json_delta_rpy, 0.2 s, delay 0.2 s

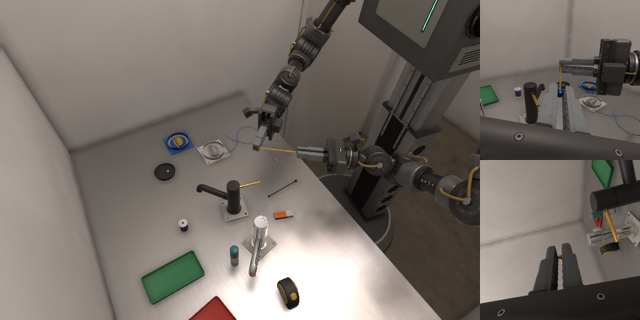R 587 67 222, 67 74 -7, -5 -5 -100, 8. L 479 142 223, 87 -49 -1, -49 -85 -18, 9. Base. Camera 859 646 928, -22 -59 -77, -93 36 0

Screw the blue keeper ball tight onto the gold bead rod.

{"right": {"grip": 0.00}, "left": {"position": {"x": 0.0, "y": 0.0, "z": -0.1}, "rotation": {"roll": -0.1, "pitch": -0.3, "yaw": 0.0}, "grip": 0.22}}
